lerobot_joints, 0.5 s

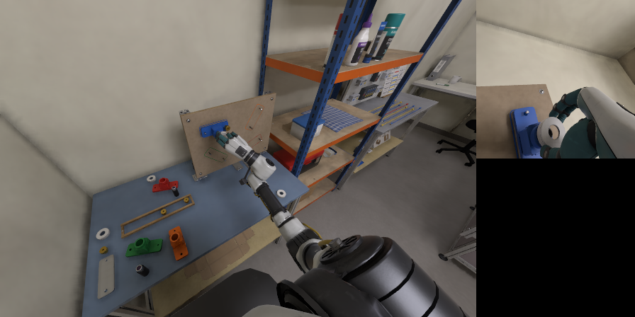R joints 12 21 84 -33 36 11, 594 -275 1146, 100 1 0, -1 71 70, 40, tips 15 18 124, 23 73 125, 7 74 125, -10 43 56, -22 42 51. Torso joints 434. Base. Head -30 42. Camera 65 -46 1544, 64 -37 -67, -50 -87 0
{"j1.pos": 11.9, "j2.pos": 21.1, "j3.pos": 83.9, "j4.pos": -33.2, "j5.pos": 35.5, "j6.pos": 10.9, "grip.pos": 41, "thumb_x.pos": 14.9, "thumb_y.pos": 18.5, "thumb_z.pos": 124.2, "index_x.pos": 23.4, "index_y.pos": 72.7, "index_z.pos": 125.1, "middle_x.pos": 6.7, "middle_y.pos": 73.6, "middle_z.pos": 125.5, "ring_x.pos": -9.7, "ring_y.pos": 42.7, "ring_z.pos": 55.9, "little_x.pos": -22.0, "little_y.pos": 41.7, "little_z.pos": 50.9, "t1.pos": 434.2, "forward.pos": 0.0, "left.pos": 0.0, "turn_left.pos": 0.0, "pan.pos": -29.9, "tilt.pos": 41.9}

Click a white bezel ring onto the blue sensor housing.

{"j1.pos": 13.7, "j2.pos": 20.5, "j3.pos": 81.7, "j4.pos": -34.4, "j5.pos": 36.2, "j6.pos": 11.4, "grip.pos": 26, "thumb_x.pos": 17.2, "thumb_y.pos": 43.5, "thumb_z.pos": 118.2, "index_x.pos": 21.8, "index_y.pos": 60.3, "index_z.pos": 123.0, "middle_x.pos": 6.6, "middle_y.pos": 61.5, "middle_z.pos": 122.1, "ring_x.pos": -9.9, "ring_y.pos": 42.3, "ring_z.pos": 56.4, "little_x.pos": -21.4, "little_y.pos": 41.9, "little_z.pos": 51.6, "t1.pos": 434.2, "forward.pos": 0.0, "left.pos": 0.0, "turn_left.pos": 0.0, "pan.pos": -29.8, "tilt.pos": 41.9}
